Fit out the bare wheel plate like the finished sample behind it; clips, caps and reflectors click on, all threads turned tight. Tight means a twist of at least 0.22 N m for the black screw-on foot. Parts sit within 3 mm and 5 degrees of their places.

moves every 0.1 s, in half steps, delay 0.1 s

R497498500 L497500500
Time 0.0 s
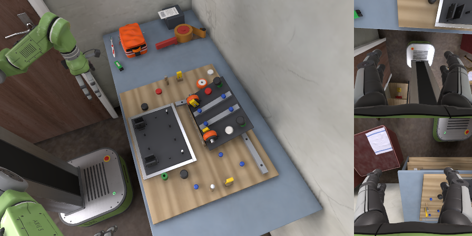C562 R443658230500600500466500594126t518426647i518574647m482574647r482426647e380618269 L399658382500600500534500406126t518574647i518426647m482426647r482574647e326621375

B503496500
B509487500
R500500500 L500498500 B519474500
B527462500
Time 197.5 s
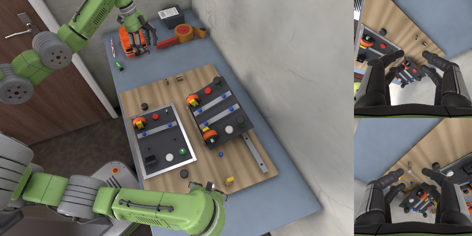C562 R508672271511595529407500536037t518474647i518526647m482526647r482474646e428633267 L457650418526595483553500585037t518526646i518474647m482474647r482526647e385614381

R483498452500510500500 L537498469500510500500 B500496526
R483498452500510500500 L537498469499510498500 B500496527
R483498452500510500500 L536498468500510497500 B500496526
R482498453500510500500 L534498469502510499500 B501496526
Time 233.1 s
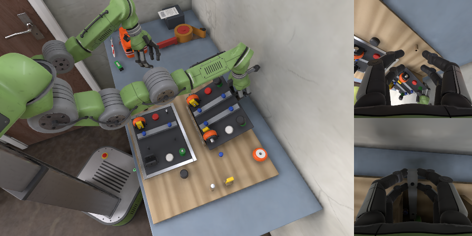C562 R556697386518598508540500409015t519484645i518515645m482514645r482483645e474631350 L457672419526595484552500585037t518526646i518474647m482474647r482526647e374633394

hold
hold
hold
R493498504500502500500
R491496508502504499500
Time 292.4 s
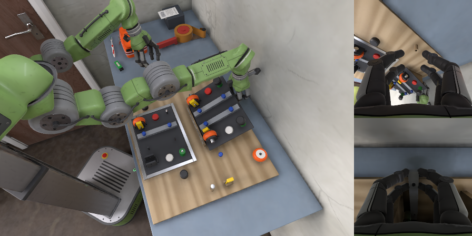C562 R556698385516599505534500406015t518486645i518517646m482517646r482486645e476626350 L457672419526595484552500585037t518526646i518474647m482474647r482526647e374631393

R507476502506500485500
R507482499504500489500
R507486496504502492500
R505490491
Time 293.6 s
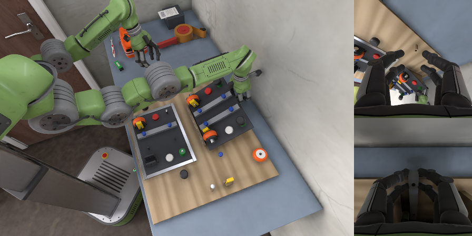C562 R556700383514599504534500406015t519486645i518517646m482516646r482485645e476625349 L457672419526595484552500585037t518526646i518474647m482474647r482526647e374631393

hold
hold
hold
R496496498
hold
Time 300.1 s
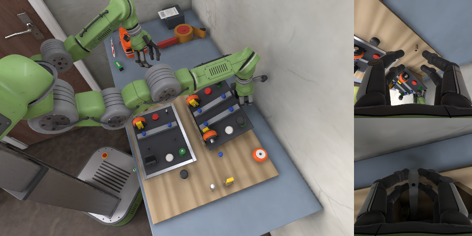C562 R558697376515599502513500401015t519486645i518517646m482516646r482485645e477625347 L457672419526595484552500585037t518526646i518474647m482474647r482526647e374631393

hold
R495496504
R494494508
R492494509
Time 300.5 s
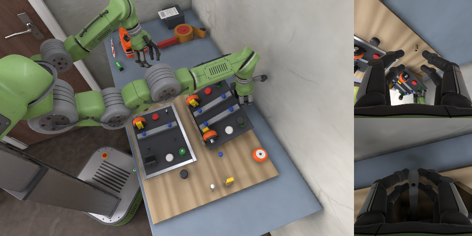C562 R558697377515599502513500401015t519486645i518517646m482516646r482485645e477625347 L457672419526595484552500585037t518526646i518474647m482474647r482526647e374631393

R492494506500500497500
R498490504502500493500
R503482503501502489500
R507476502501504486500t500529484i500457472m500455469r500540474
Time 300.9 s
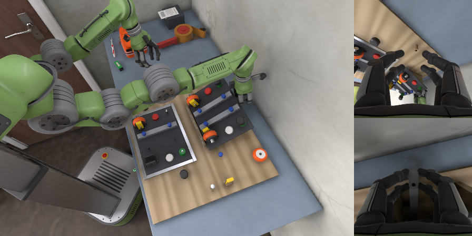C562 R558696378518598502513500401015t518486645i518517646m482517646r482486645e475626348 L457672419526595484552500585037t518526646i518474647m482474647r482526647e374631393

R508474501502504483500
R510476499503504485500
R510478499503504485500
R510478499501504486500
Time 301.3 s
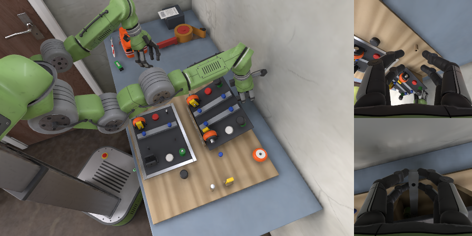C562 R561691378529596503511499401015t518486646i518517646m482516646r482485645e472628347 L457672419526595484552500585037t518526646i518474647m482474647r482526647e374631393

R510478499501504486500
R510480499501504486500
R509482498503504487500
R506486498501504492500
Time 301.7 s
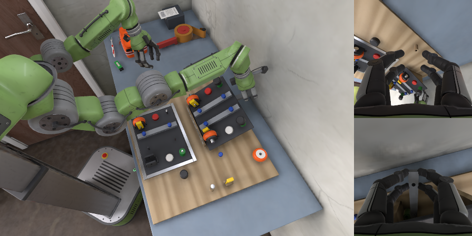C562 R564688378538592503509499400015t518486646i518517646m482516646r482485645e469631346 L457672419526595484552500585037t518526646i518474647m482474647r482526647e374631393

R502492496501502494500
R502494490
R501496486
R500496487
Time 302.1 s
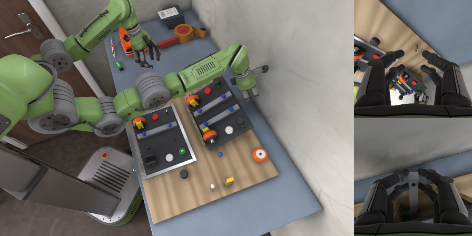C562 R566687377542591503508499400015t518486646i518517646m482516646r482485645e468632346 L457672419526595484552500585037t518526646i518474647m482474647r482526647e374631393

hold
hold
hold
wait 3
R499498498
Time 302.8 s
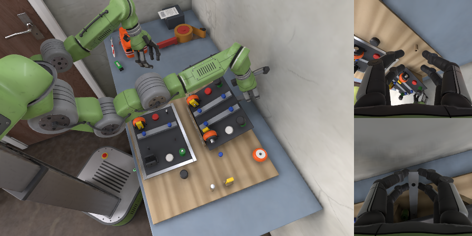C562 R566687376541591503508499400015t518486646i518517646m482516646r482485645e468632345 L457672419526595484552500585037t518526646i518474647m482474647r482526647e374631393

hold
hold
hold
R484486506502494496500
R473476512501488492500
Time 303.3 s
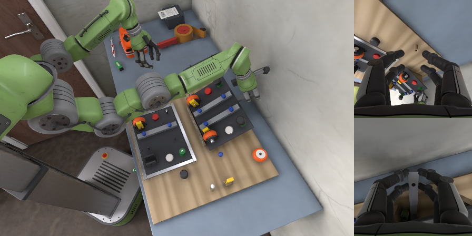C562 R566687376541591503508499400015t518486646i518517646m482516646r482485645e468632345 L457672419526595484552500585037t518526646i518474647m482474647r482526647e374631393

R464470517501484489500
R467472520501482489500
R470478523502484490500
R472482526502486490500
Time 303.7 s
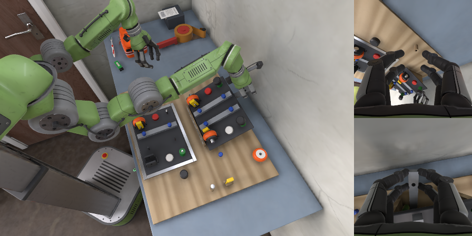C562 R561682380547588508518499402015t518486646i518517646m482516646r482485645e460636344 L457672419526595484552500585037t518526646i518474647m482474647r482526647e374631393

R473486527502486490500
R476488528501486492500
R478490526502486493500
R480490522502488493500
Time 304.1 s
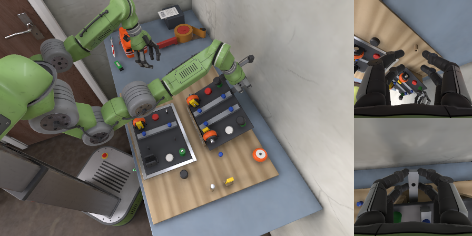C562 R556679386552584514529498404015t518486646i518517646m482516646r482485645e454640343 L457672419526595484552500585037t518526646i518474647m482474647r482526647e374631393

R486492514503492495500
hold
R497498500
hold
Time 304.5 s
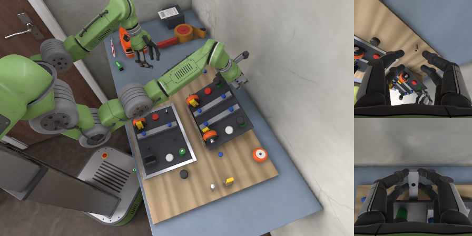C562 R554678389554582518533499406015t518486646i518517646m482516646r482485645e452641343 L457672419526595484552500585037t518526646i518474647m482474647r482526647e374631393

hold
hold
R500504500e504490502
R506510501e507490505
R517508504e519492510 Le501494502
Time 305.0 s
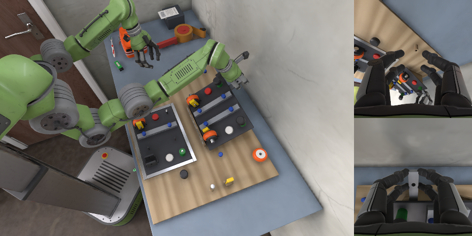C562 R554679389554582518533499406015t518486646i518517646m482516646r482485645e452640343 L457672419526595484552500585037t518526646i518474647m482474647r482526647e374630393

R526508509
R537502513500502497500
R537504513
R527494511504500489500
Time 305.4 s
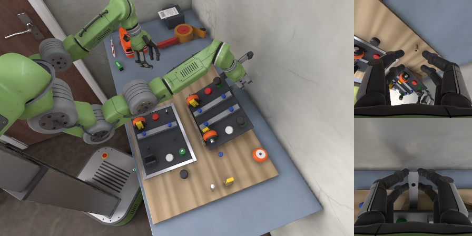C562 R559681391554583518533499406015t518486646i518517646m482516645r482485645e457638345 L457672419526595484552500585037t518526646i518474647m482474647r482526647e374630393

R515486506506500482500
R506482501508500478500
R500482500508500478500
R500488500506500485500
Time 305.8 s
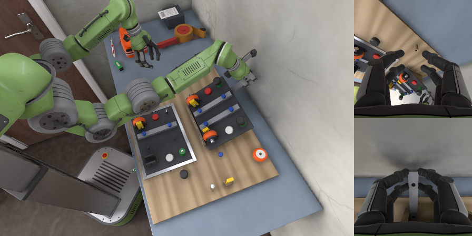C562 R564678393561576520533499406015t518485646i518517646m482516645r482485645e456641345 L457672419526595484552500585037t518526646i518474647m482474647r482526647e374630393

hold
R500498500
hold
hold
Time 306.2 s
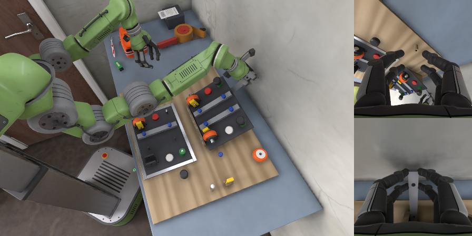C562 R564677393564574521533499406015t518485646i518517646m482516645r482485645e456642345 L457672419526595484552500585037t518526646i518474647m482474647r482526647e374630393

hold
R496494498502500490500
R496488498506500485500
R496488498506500485500
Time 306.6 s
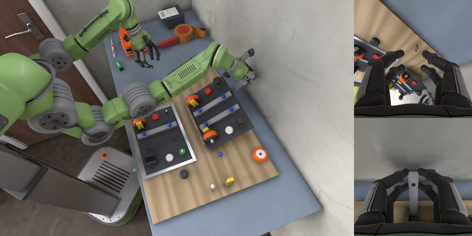C562 R564676393566572522533498406015t518486646i518517646m482516645r482485645e455642344 L457672419526595484552500585037t518526646i518474647m482474647r482526647e374630393

R496488498504500489500
R495486497504500492500
R492486491502500493500
R492488484502500493500
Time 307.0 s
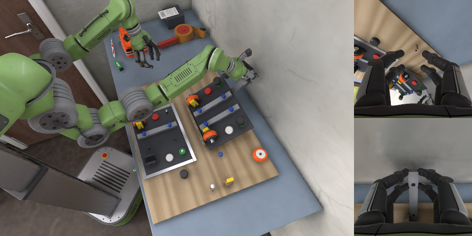C562 R564674392571566524533499405015t518486646i518517646m482516645r482485645e452645343 L457672419526595484552500585037t518526646i518474647m482474647r482526647e374630393

R495490478502500490500
R496492477502500490500
R499492477502500490500
R499494480504500489500
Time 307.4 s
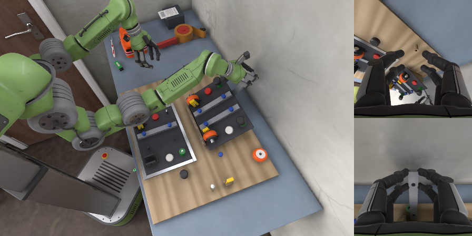C562 R564672388575561525533498405015t518486646i518517646m482516645r482485645e448649339 L457672419526595484552500585037t518526646i518474647m482474647r482526647e374630393

R499496483504500489500
R500496487504500489500
R501494489504500489500
R501498492504500489500
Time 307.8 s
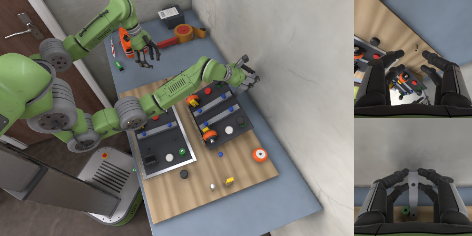C562 R564672385579555526533498405015t518486646i518517646m482516645r482485645e445651337 L457672419526595484552500585037t518526646i518474647m482474647r482526647e374630393

R500498497504500489500
R500500500504500489500
R498498501504500489500
hold
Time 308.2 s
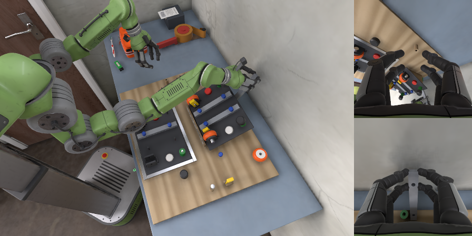C562 R565672385583548527532498405015t518486646i518517646m482516645r482485645e443654336 L457672419526595484552500585037t518526646i518474647m482474647r482526647e374630393

R497496500
hold
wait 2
R499496506
R500496513500498500500
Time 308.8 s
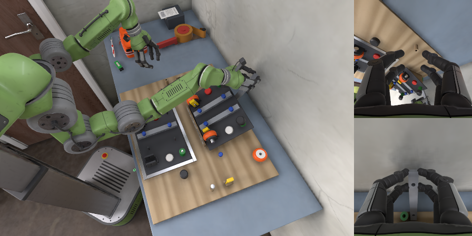C562 R565672385584546528532498405015t518486646i518517646m482516645r482485645e443655336 L457672419526595484552500585037t518526646i518474647m482474647r482526647e374630393

R490494529502480496500
R478492539504464492500
R471492543504466492500
R468494545503478495500
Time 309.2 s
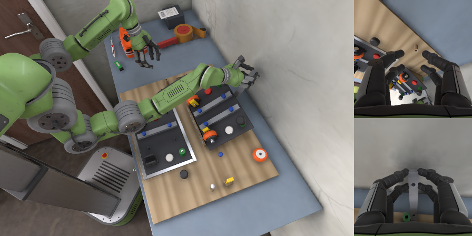C562 R563671392580543541547498412015t518486646i518517646m482516645r482485645e442656335 L457672419526595484552500585037t518526646i518474647m482474647r482526647e374630393

R469496547
R469498547
R471496543500498500500
R469498541
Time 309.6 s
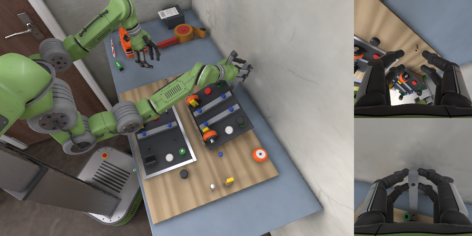C562 R558671400578542547552498415015t518486646i518517646m482516645r482485645e441657337 L457672419526595484552500585037t518526646i518474647m482474647r482526647e374630393

R469496541
R469496541
R471496543
R471498543
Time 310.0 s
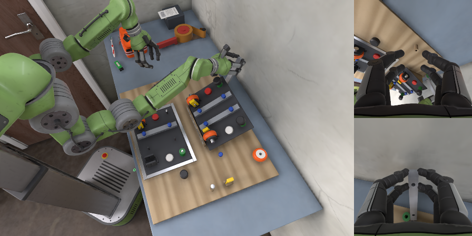C562 R552671409578542547553498415015t518486646i518517646m482516645r482485645e438657339 L457672419526595484552500585037t518526646i518474647m482474647r482526647e374630393

R471498540
R473496536
R476496528t500530483m500457470
R480498519
